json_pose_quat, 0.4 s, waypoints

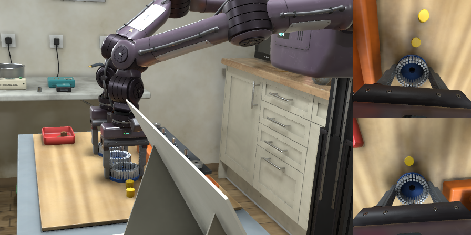R 586 -158 24, 0 0 -100, -100 1 0, 75. L 588 23 24, 0 0 -100, 100 -1 0, 75. Base. Camera 828 1040 435, -33 -91 -25, -94 33 5
{"right": {"position": [0.586, -0.158, 0.024], "rotation": [0.001, 0.704, -0.710, -0.002], "gripper": 0.075}, "left": {"position": [0.588, 0.023, 0.024], "rotation": [0.000, -0.710, -0.704, -0.001], "gripper": 0.075}, "base": [0.000, 0.000, 0.000]}

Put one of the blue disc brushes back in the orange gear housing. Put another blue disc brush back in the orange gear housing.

{"right": {"position": [0.550, -0.133, 0.110], "gripper": 0.065}, "left": {"position": [0.552, 0.048, 0.110], "gripper": 0.065}}
